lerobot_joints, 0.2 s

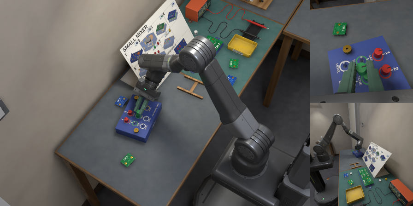R joints 7 49 77 53 71 59, 582 68 110, 2 76 -65, 100 -3 0, 17. Torso joints 450. Base. Camera -75 752 1652, 34 -41 -85, -83 -56 -6
{"j1.pos": 6.8, "j2.pos": 48.9, "j3.pos": 76.9, "j4.pos": 53.1, "j5.pos": 70.8, "j6.pos": 58.9, "grip.pos": 15, "t1.pos": 449.9, "forward.pos": 0.0, "left.pos": 0.0, "turn_left.pos": 0.0}

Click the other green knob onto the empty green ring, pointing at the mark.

{"j1.pos": 6.8, "j2.pos": 49.0, "j3.pos": 76.9, "j4.pos": 53.1, "j5.pos": 70.9, "j6.pos": 59.0, "grip.pos": 0, "t1.pos": 449.9, "forward.pos": 0.0, "left.pos": 0.0, "turn_left.pos": 0.0}
